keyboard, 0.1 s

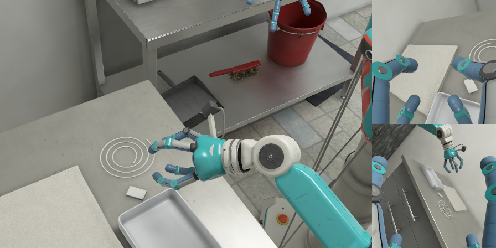R 262 687 1021, -22 7 -97, -98 -2 22, 126, tips 0 -73 123, 72 0 123, 0 72 123, -72 0 123. L -12 702 539, -88 40 24, 18 -18 97, 57, tips 0 37 123, 34 0 123, 0 -34 123, -34 0 123. Camera 887, 3 75 67, 100 -4 0

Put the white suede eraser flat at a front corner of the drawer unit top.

L> a6 f11 w3 q1 l4 x11 thumb 0 -9 -2 index -12 0 -3 middle 0 12 -3 ring 12 0 -3
